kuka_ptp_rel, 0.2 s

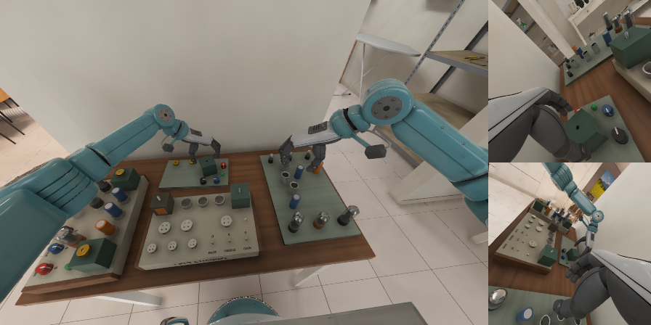R joints 60 55 -41 119 86 -78 -9, 436 -190 214, 0 1 -100, 45 89 1, 46, tips 15 17 124, 21 77 125, 4 77 125. L joints 77 18 -69 50 93 -63 -49, 618 91 92, 0 1 -100, -31 95 1, 72, tips 15 -3 124, 21 -90 125, 4 -90 126. Torso joints 314. Base. Head -6 47. Camera 145 -9 550, 68 -7 -73, -11 -99 0

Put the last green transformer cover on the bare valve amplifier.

R: PTP_REL {A1 0.02, A2 -0.02, A3 -0.01, A4 0.04, A5 -0.02, A6 -0.02, A7 0.06}
R: GRIP(46.0)
L: PTP_REL {A1 -1.38, A2 -0.76, A3 0.39, A4 -1.77, A5 -0.04, A6 1.18, A7 -1.99}
L: GRIP(62.2)
L: SET_thumb({thumb_x 0.0, thumb_y -3.6, thumb_z 0.0})
L: SET_index({index_x 0.0, index_y 4.9, index_z 0.0})
L: SET_middle({middle_x 0.0, middle_y 3.6, middle_z 0.0})
